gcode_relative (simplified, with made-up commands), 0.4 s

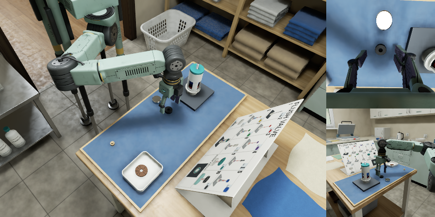R 662 34 59, 0 0 -100, -17 99 0, 72. Base. Camera 1074 -384 804, -44 41 -80, 64 77 5

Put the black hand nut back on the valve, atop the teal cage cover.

G91 G1 X0.0 Y-0.6 Z-18.7 A0.0 B0.0 C0.0 S43.6
